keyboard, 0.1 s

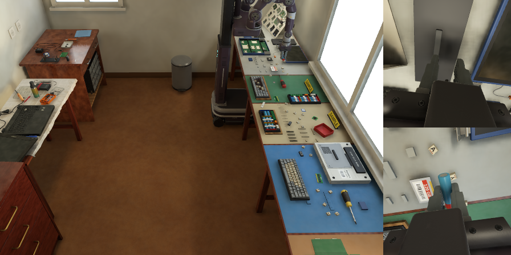R 798 1332 2432, 1 100 0, 100 -1 2, 17. L 943 1339 2898, -1 100 0, -1 0 -100, 30. Base. Camera 1435, 0 66 75, 100 0 0

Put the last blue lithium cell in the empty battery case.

R> x17 L> a2 f5 w6
